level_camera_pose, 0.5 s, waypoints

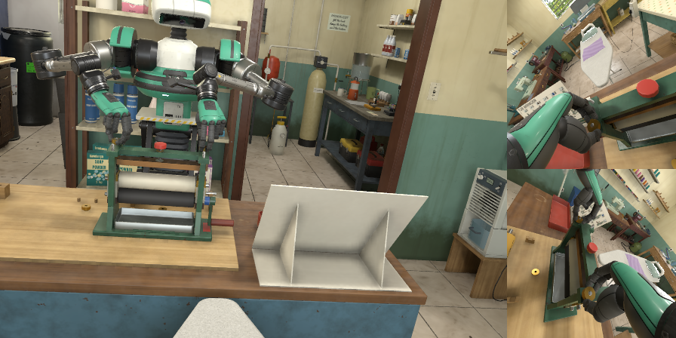R -355 354 1211, -1 100 -2, 90 0 -43, 17, tips 14 31 123, 24 65 124, 5 63 124, -10 41 58, -22 41 52. L -106 352 1241, 0 100 0, -35 0 94, 18, tips 17 -31 123, 24 -63 124, 6 -64 124, -9 -41 58, -21 -41 52. Base. Camera 630, 4 31 95, 99 -12 0
R411588553499600498590500457017t500500500i500500500m500500500r500500500l500500500 L473588560500600500465500594018t500500500i500500500m500500500r500500500l500500500 B500500500

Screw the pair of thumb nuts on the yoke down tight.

R412588553500600499575499434003t507531487i497486496m500487495r499501499 L474588560500600500488500599003t499470487i497513496m499515494r499498498l500499499
